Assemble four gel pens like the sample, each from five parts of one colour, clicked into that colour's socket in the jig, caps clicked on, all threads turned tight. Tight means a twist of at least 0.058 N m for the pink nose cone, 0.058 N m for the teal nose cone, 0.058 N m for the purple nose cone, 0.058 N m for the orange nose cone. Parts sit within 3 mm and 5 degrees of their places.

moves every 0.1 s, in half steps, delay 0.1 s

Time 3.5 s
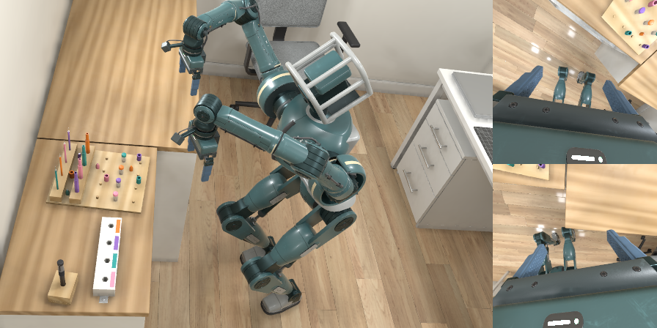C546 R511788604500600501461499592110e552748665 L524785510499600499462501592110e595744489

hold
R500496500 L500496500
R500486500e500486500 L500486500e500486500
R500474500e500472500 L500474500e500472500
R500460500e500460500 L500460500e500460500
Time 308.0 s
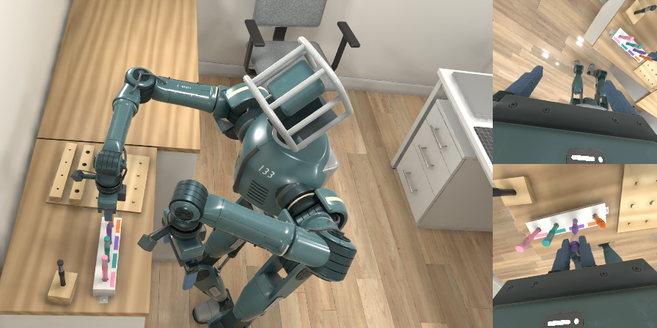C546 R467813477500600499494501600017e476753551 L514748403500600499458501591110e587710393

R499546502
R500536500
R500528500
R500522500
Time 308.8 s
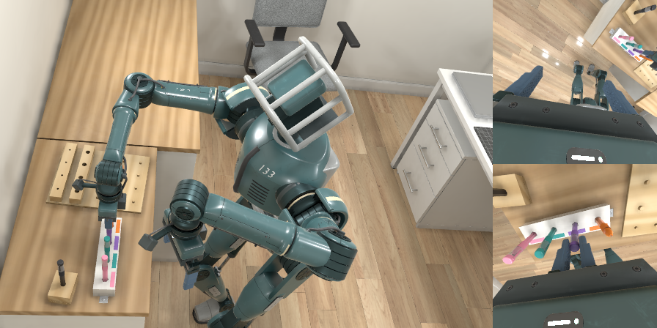C546 R467822477500600499494501600017e475758551 L515748403499600499458501591110e588710393

hold
hold
hold
R500498500500500500517
hold
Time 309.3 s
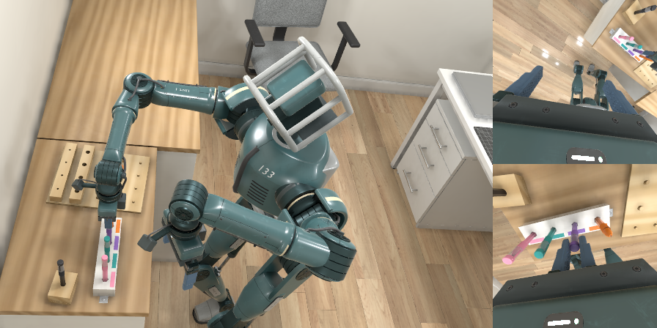C546 R467822477501600500494501600017e475758551 L514748403500600499458501591110e587710393

hold
hold
hold
hold
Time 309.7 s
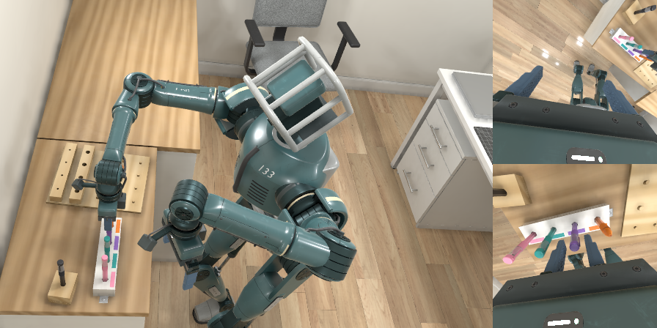C546 R467822477501600500494501600034e475758551 L514748403500600499458501591110e587710393

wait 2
R500478500
R501458504
R501452519
R499458539
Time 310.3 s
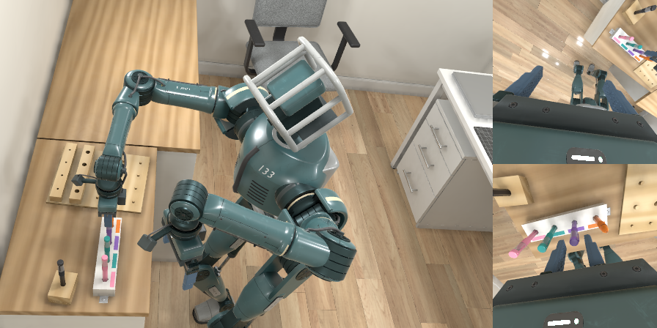C546 R467816478500600499494501600034e475756552 L514748403500600499458501591110e587710393

R497476570500502500500
R496494590500504500500
R496510603e517500596
R498518603502502501500
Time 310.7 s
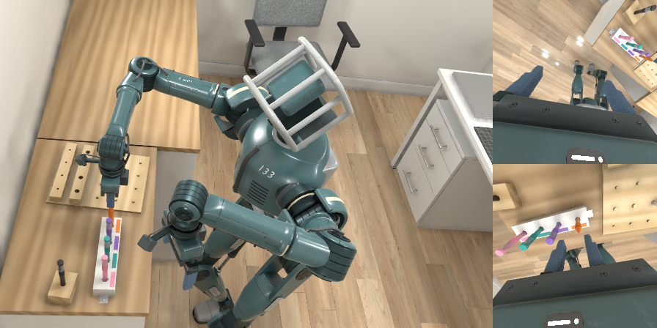C546 R466812493500600499495501600034e477754565 L514748403500600499458501591110e587710393

R499524601502504499500
R498528597
R498532597500502500500
R498536597500502500500
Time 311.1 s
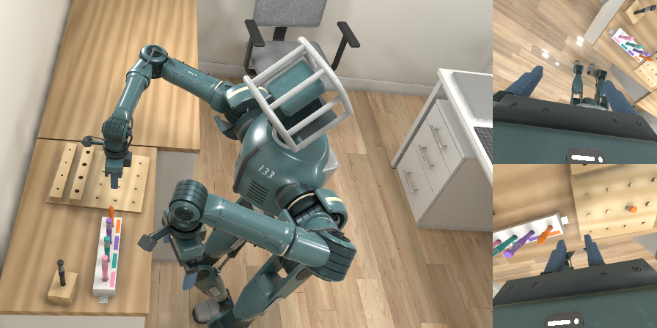C546 R466818514500600500497500600034e482756585 L514748403500600499458501591110e587711393

R498540597500504500500
R497542595
R498546591502502499500
R498550589502502499500
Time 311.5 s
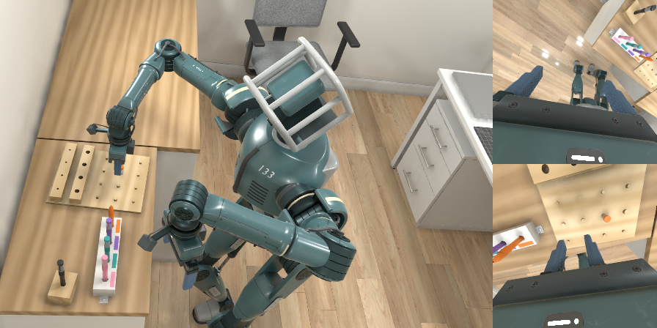C546 R465826535500600499499501600034e492760602 L514748403500600499458501591110e587711393

R498556582500504500500
R499558572
R499552549
R499540527
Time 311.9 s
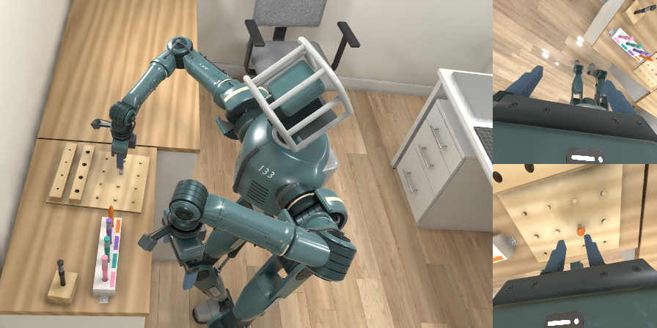C546 R465838551500600500501500600034e502764612 L514748403500600499458501591110e587711393

R500522508
hold
hold
R500500500
R500504500
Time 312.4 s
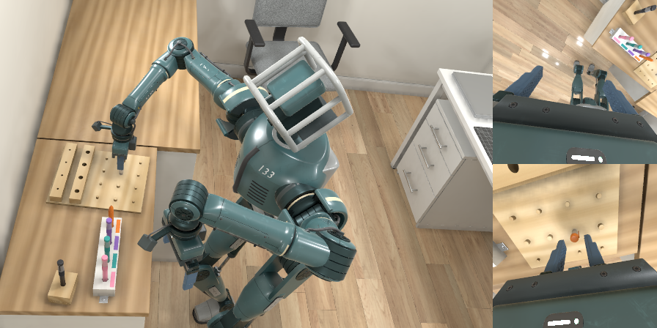C546 R465842553500600500501500600034e503765613 L514748403500600499458501591110e587711393

R500526500e490496493
R500546500e487502488
R498538499
R500520500
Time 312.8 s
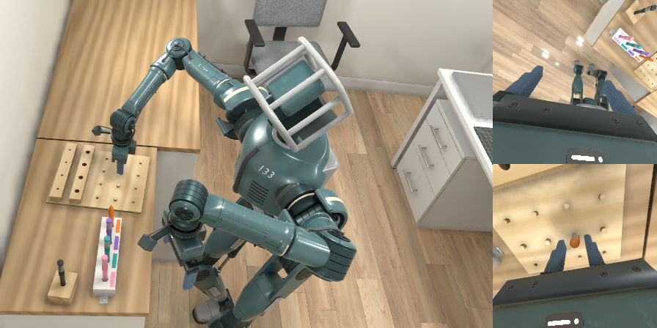C546 R465848553500600500501500600034e502765612 L514748403500600499458501591110e587710393

hold
hold
R500500500500500500466
hold
hold
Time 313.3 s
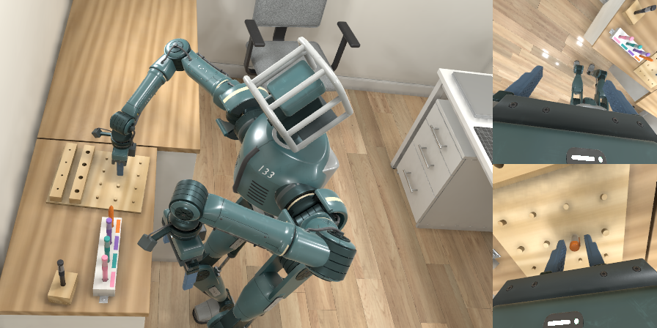C546 R465849553500600500501500600033e501765611 L514748403500600499458501591110e587711393

hold
hold
hold
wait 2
R500478500
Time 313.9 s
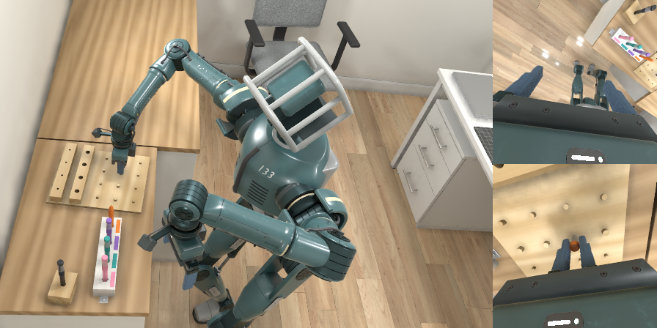C546 R465849553500600500501500600017e501765611 L514748403500600499458501591110e587711393

R501456496
R500434479
R501424459
R499424435500498500500
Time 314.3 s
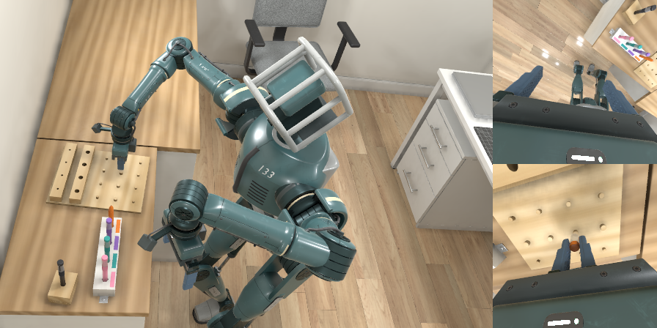C546 R465841551500600500501500600017e502764612 L514748403500600499458501591110e587711393

R502432419500496500500
R502442411
R502446405500496500500
R500450402500496500500e445472422
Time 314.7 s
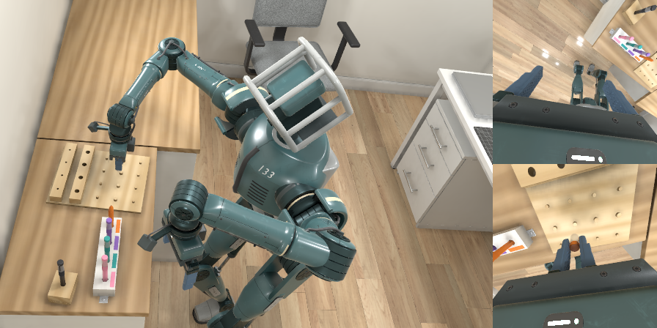C546 R465827536500600500499500600017e494761604 L514748403500600499458501591110e587711393

R501452401500496500500
R503458401500496500500
R503462399500496500500
R501470401
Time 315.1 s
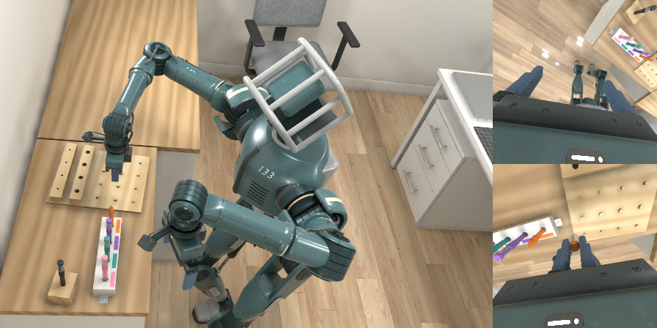C546 R465816515500600500496500600017e483756587 L514748403500600499458501591110e587711393

R500476402498496499500
R503492424
R501504451
R500508477
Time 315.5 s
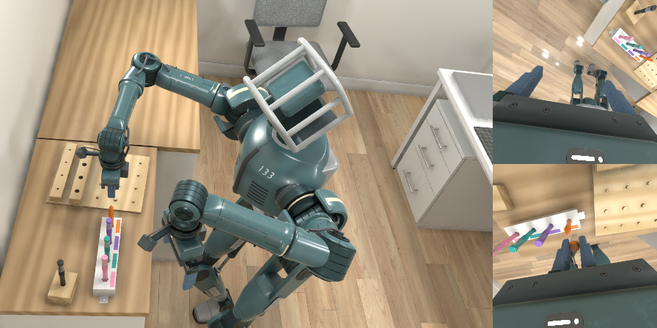C546 R466812496501600500494500600017e477753569 L514748403500600499458501591110e587711393

hold
hold
hold
hold
R500520500
